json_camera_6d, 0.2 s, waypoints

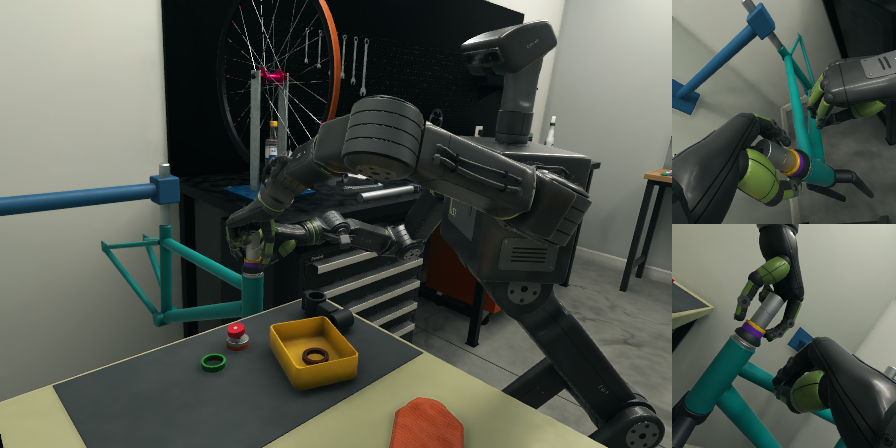R -181 90 1052, -65 74 -18, -55 -62 -56, 0, tips 14 41 124, 21 51 126, 4 50 125, -12 51 122, -28 53 109. L -173 68 953, -7 96 29, 84 21 -49, 44, tips 15 -17 124, 24 -76 125, 7 -76 125, -10 -41 61, -21 -39 56. Base. Camera 414, 6 -96 -28
{"right": {"position": [-0.181, 0.090, 1.052], "rotation": [0.524, 0.263, -0.810, -0.550, -0.621, -0.558], "gripper": 0.000, "thumb": [0.014, 0.041, 0.124], "index": [0.021, 0.051, 0.126], "middle": [0.004, 0.050, 0.125], "ring": [-0.012, 0.051, 0.122], "little": [-0.028, 0.053, 0.109]}, "left": {"position": [-0.173, 0.068, 0.953], "rotation": [0.531, -0.207, 0.822, 0.845, 0.209, -0.493], "gripper": 0.044, "thumb": [0.015, -0.017, 0.124], "index": [0.024, -0.076, 0.125], "middle": [0.007, -0.076, 0.125], "ring": [-0.010, -0.041, 0.061], "little": [-0.021, -0.039, 0.056]}, "base": [0.000, 0.000, 0.000]}

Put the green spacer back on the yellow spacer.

{"right": {"position": [-0.181, 0.090, 1.052], "rotation": [0.524, 0.263, -0.810, -0.550, -0.621, -0.558], "gripper": 0.000, "thumb": [0.015, 0.044, 0.123], "index": [0.020, 0.048, 0.124], "middle": [0.004, 0.049, 0.125], "ring": [-0.012, 0.051, 0.122], "little": [-0.028, 0.054, 0.109]}, "left": {"position": [-0.173, 0.059, 0.951], "rotation": [0.529, -0.204, 0.824, 0.845, 0.208, -0.492], "gripper": 0.044, "thumb": [0.015, -0.017, 0.125], "index": [0.024, -0.076, 0.125], "middle": [0.007, -0.077, 0.125], "ring": [-0.010, -0.041, 0.063], "little": [-0.021, -0.039, 0.059]}, "base": [0.000, 0.000, 0.000]}
